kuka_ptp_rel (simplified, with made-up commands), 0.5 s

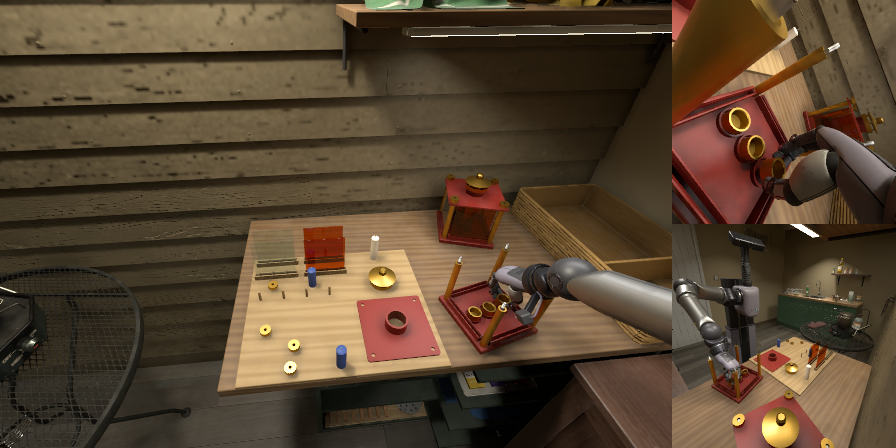R joints 129 61 23 84 -69 -23 -16, 562 -388 47, 7 -20 -98, 94 35 0, 21, tips 12 21 104, 20 54 105, 5 55 105, -9 36 47. Torso joints 739. Base. Camera 137 -5 595, 79 -2 -61, -2 -100 0

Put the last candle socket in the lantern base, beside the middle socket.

PTP_REL {A1 -1.79, A2 -0.35, A3 0.38, A4 -0.59, A5 0.55, A6 1.13, A7 -0.30}
GRIP(6.3)
